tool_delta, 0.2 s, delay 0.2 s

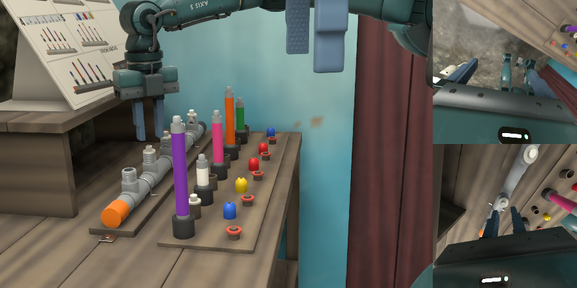R -134 241 877, 0 100 0, 88 0 48, 26. L 77 43 407, 0 100 0, -2 0 100, 110. Base. Camera 365, -1 29 96, 100 4 0

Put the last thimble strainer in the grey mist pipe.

R423508490500500498500 L500500500 B500500500
